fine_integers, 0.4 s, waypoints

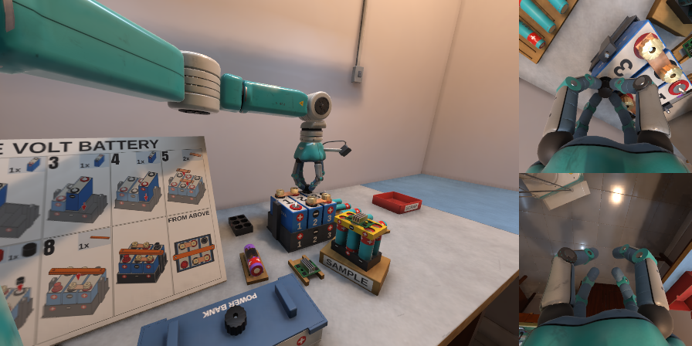R 350 -378 284, 0 0 -100, 46 -89 0, 31, tips 0 -22 123, 22 0 123, 0 22 123, -23 0 123. L 605 260 121, 0 0 -100, -50 -87 0, 21, tips 0 17 120, 17 0 121, 0 -17 121, -16 0 121. Base. Head 40 14. Camera 148 60 281, 74 62 -25, 64 -77 0
35032,-37838,28435,30488,7370,11,3116,0,-2221,12276,2243,0,12329,0,2235,12272,-2269,0,12292,60471,26023,12141,-30323,8153,-57,2060,0,1708,11996,1669,0,12111,0,-1692,12086,-1639,0,12088,0,0,0,6980,2489

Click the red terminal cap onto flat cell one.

35038,-37854,28451,30485,7383,17,3078,0,-2244,12276,2235,0,12333,0,2224,12267,-2277,0,12288,60488,26087,13198,-30387,8158,-102,2688,0,2027,12231,2091,0,12287,0,-2128,12270,-2085,0,12276,61,-2,3,6973,2489
